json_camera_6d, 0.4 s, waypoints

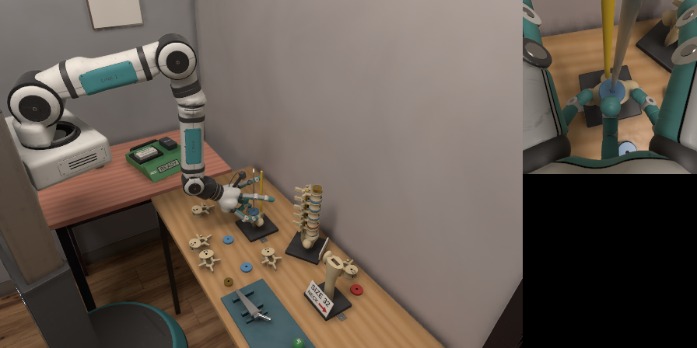R -31 123 1362, 75 39 53, -29 92 -25, 103, tips 0 -116 132, 103 -33 136, 26 32 148, 13 -17 94, -33 -11 146. Base. Camera 963, 1 -83 -56
{"arm": {"position": [-0.031, 0.123, 1.362], "rotation": [0.587, -0.037, -0.809, -0.293, 0.921, -0.255], "gripper": 0.103, "thumb": [0.000, -0.116, 0.132], "index": [0.103, -0.033, 0.136], "middle": [0.026, 0.032, 0.148], "ring": [0.013, -0.017, 0.094], "little": [-0.033, -0.011, 0.146]}, "base": [0.000, 0.000, 0.000]}

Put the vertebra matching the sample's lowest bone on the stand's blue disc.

{"arm": {"position": [-0.097, 0.113, 1.351], "rotation": [0.597, -0.007, -0.802, -0.351, 0.897, -0.269], "gripper": 0.101, "thumb": [0.000, -0.113, 0.133], "index": [0.103, -0.033, 0.137], "middle": [0.026, 0.034, 0.147], "ring": [0.013, -0.017, 0.094], "little": [-0.041, -0.013, 0.147]}, "base": [0.000, 0.000, 0.000]}
